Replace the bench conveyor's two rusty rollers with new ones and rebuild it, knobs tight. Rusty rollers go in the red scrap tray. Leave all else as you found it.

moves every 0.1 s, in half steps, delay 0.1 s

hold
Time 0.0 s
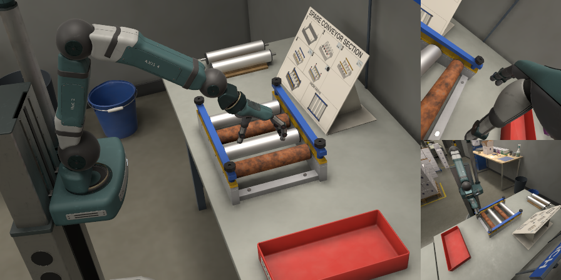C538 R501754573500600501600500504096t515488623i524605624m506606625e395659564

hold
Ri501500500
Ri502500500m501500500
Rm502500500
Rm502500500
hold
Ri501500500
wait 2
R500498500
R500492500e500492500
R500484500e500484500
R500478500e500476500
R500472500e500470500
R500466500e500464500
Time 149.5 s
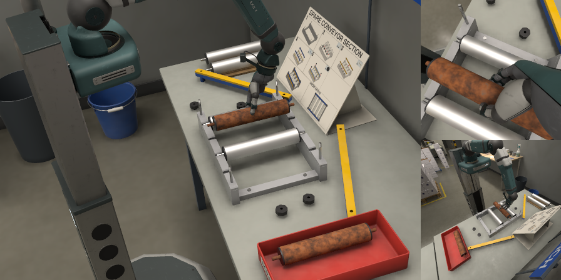C538 R497775635476567429482568571044t516533622i523593627m506592625e476646632

hold
hold
hold
hold
hold
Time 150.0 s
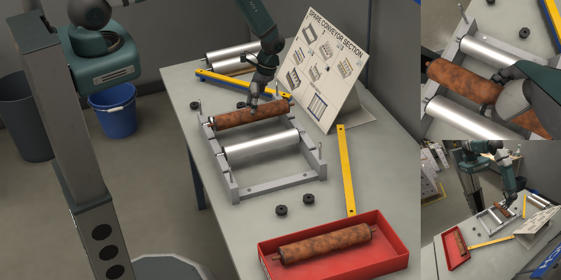C538 R497775635476567429482568571044t516533622i523593627m506592625e476646632

R505494490501506499500
R508492479500512497500
R511488468500520494500
R513484461499526490500
R516482455499532490500
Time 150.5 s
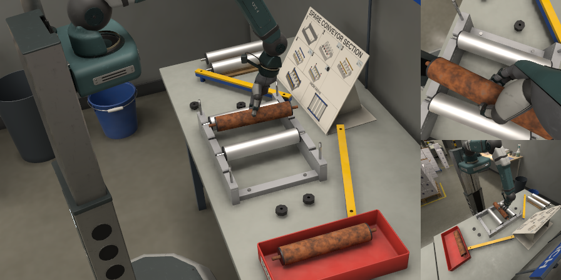C538 R499774629469568433495569572044t516534622i523593627m506592625e478643627

R516482452497534491500
R517482451497534491500
R517480451498534489500
R516482450498536489500
R517482451499536490500t502520492m500484499
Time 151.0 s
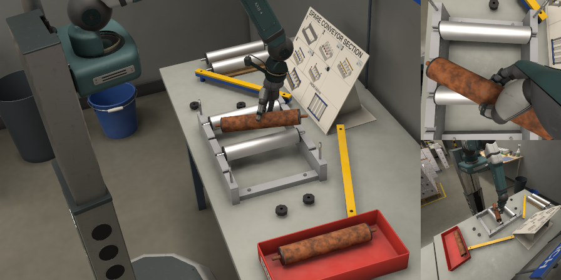C538 R503769616455570444526570567044t516534622i523593627m506592625e480636615

R516482452499534490500
R516482452499534490500
R517484451499534490500
R516484450499536490500
R516486450499536490500
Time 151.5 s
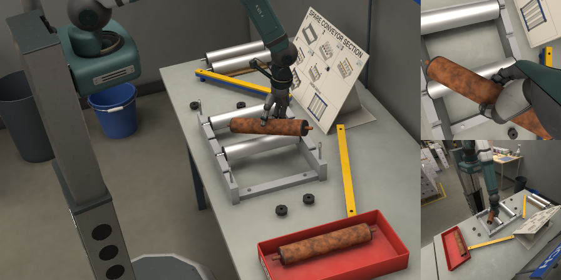C538 R508766603446574460552567552044t516534622i524593627m506592625e480631603

R516488450499534490500
R516486450499534490500
R516486450499536490500
R515490448499536490500
R515492448499534490500
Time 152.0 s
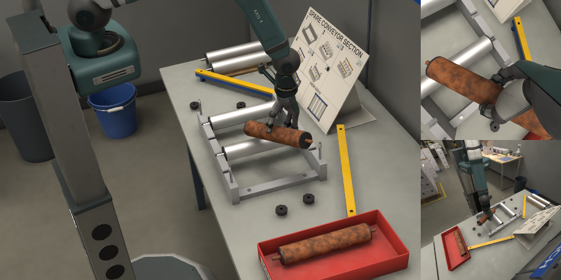C538 R512764589442578478573562529044t516534622i524593627m506592625e479628591

R515492448499534490500
R515492448499534490500
R513492447499534490500
R515492445500536489500
R515494445500536489500
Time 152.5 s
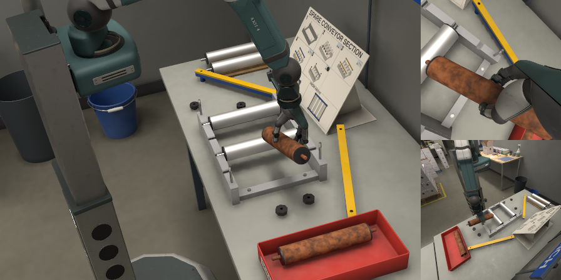C538 R516763575445583497583555502044t516534622i524593627m506592626e478626581

R515496445500534489500
R513496444500534489500
R513496444499534487500
R513496444499534487500
R513498444500534489500
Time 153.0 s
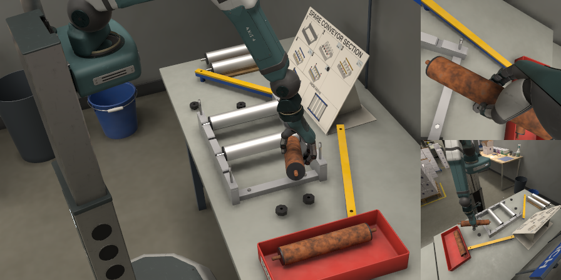C538 R520763561455589513585547474044t517534622i524593627m506592626e475627572

R513500441500534489500
R513500441501534486500
R513502441501534486500
R513504441501534486500t501521491i499488501
R512508440501534486500
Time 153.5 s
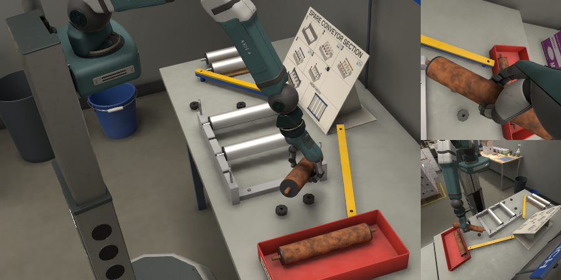C538 R525764546472592526576538447044t516534622i524593627m506592626e473630563

R512510440501534486500
R514512438501534486500
R512512437502534485500
R512516437502534485500
R512520437501532483500
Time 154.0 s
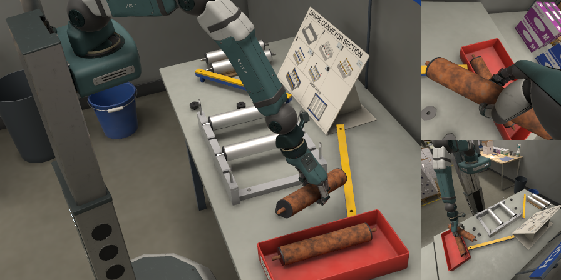C538 R530769529494594534559530425044t516534622i523593627m506592626e471637555

R511522438501532483500
R512524437502532482500
R512526434502532482500
R511526435502532482500
R509524439502530482500
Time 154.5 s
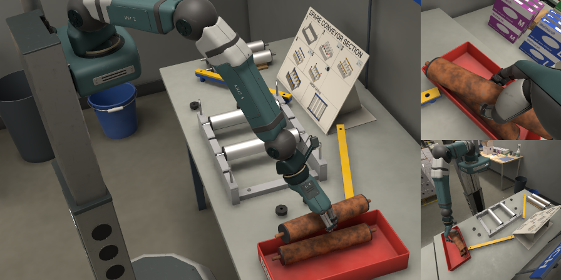C538 R535777513519592534538525411044t516533622i523593627m506592626e469650548

R509522445502526485500
R507516458502520487500
R504508469500514492500
R501502483
R497498494
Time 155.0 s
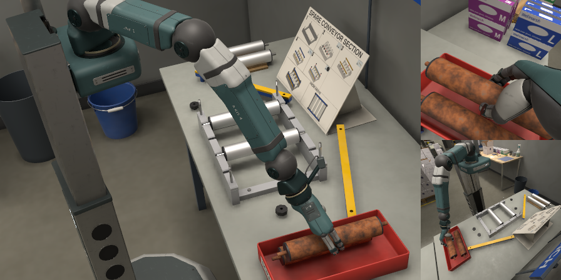C538 R538782503533589531525524406044t515533622i523593627m506592626e467660545

R497494497499500499500
hold
R499498499499500499500
R499508501
R500520503500500500500
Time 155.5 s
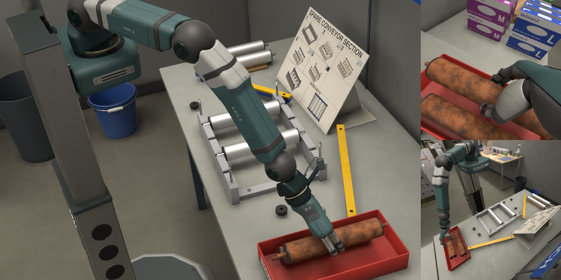C538 R538782503534589531525523406044t515533622i523593627m506592626e467660545

R500534503
R499542501500502500500
R497542500
R499534499
R497526497
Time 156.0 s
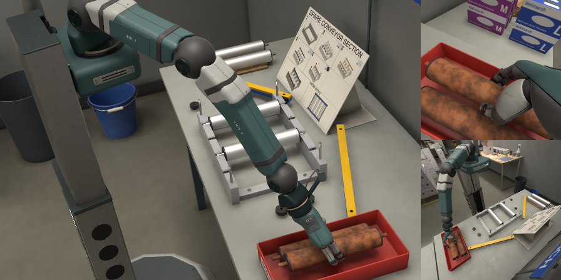C538 R538794503534589532524524406044t515534622i523592627m506592626e466673547

R496518498t503522490
hold
R499498499
hold
hold
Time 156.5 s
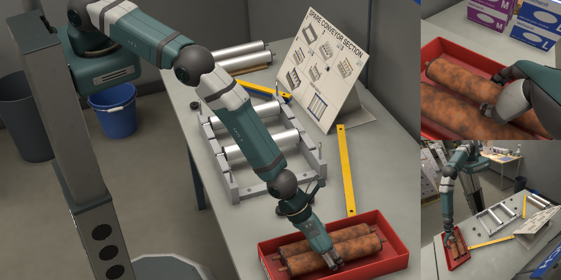C538 R538797503534589531524524406044t515534622i523593627m506592626e465676547

hold
hold
R497494500
hold
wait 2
R500500500500500500500t502511496i500494501m500491500
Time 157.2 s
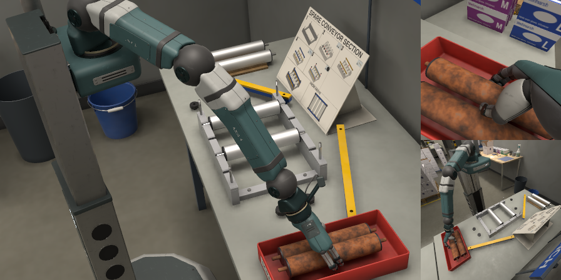C538 R538796503534589531524524406044t515534622i523593627m506592626e465676547

Rt500499500i500499500m500499500
Rt500498500i500502500m500502500
Rt500498500i500502500
R496500498t500492501m500501500
R499504493t500481502i500500499m500497499
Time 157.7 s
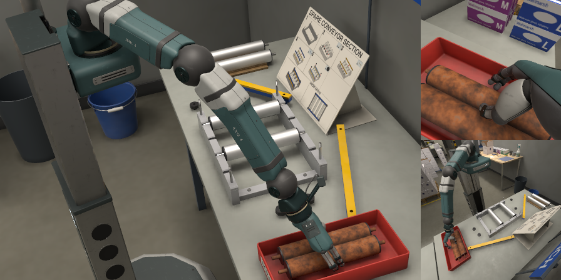C538 R538796503534589531524524406049t515531622i523595627m506593626e465676547

R502504490t500480503i500497499m501494500
R502502490499500499500i500495499m501492500
R502504490t499489501i501493499
R503502489i501492500
R500502492499500501500t500498500
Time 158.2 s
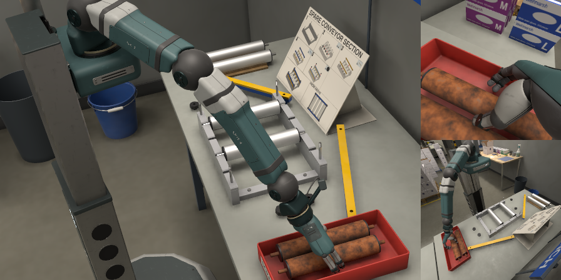C538 R539797500534589531524523406062t515509625i524587625m507585626e464680547

R502502493i500497500
hold
R500498497499500499500
hold
R500500500500500500500
